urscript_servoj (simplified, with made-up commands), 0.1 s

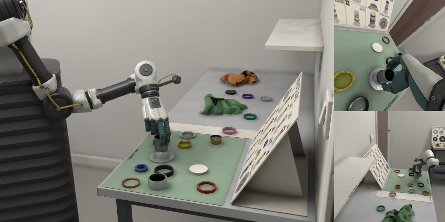R joints 17 -2 88 -40 -101 80, 444 -324 70, 0 0 -100, 2 -100 0, 46, tips 15 15 125, 24 76 126, 6 77 125, -10 42 56, -22 42 51. Torso joints 404. Base. Camera 159 -1483 604, 24 91 -34, 96 -27 -3
servoj([0.2947, -0.0331, 1.5320, -0.6911, -1.7554, 1.4032])
rq_move(133)
set_thumb([0.015, 0.015, 0.125])
set_index([0.024, 0.076, 0.126])
set_middle([0.006, 0.077, 0.125])
set_ring([-0.010, 0.042, 0.056])
set_little([-0.022, 0.042, 0.051])
set_torso([0.404])
set_base([0.000, 0.000, 0.0000])

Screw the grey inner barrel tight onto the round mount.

servoj([0.1816, 0.0005, 1.6989, -0.5795, -1.5732, 1.0550])
rq_move(118)
set_thumb([0.015, 0.013, 0.125])
set_index([0.024, 0.081, 0.126])
set_middle([0.006, 0.080, 0.125])
set_ring([-0.010, 0.041, 0.062])
set_little([-0.022, 0.040, 0.056])
set_base([0.000, 0.000, 0.0001])
